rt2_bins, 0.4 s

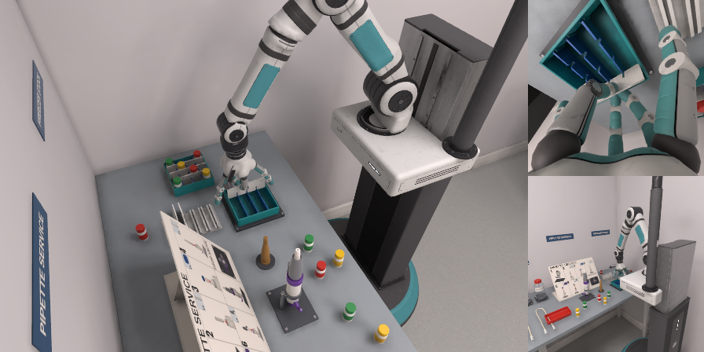R 475 -92 78, -9 -7 -99, 0 -100 7, 1, tips 0 -8 146, 89 -29 145, 6 7 147, -6 7 147, -89 -29 145. Base. Camera 730 696 947, -27 -65 -71, -92 39 0

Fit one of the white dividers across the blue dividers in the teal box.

0 128 128 123 128 128 128 255 128 128 128 128 128 128 128 128 128 128 128 128 128 128 128 128 128 128
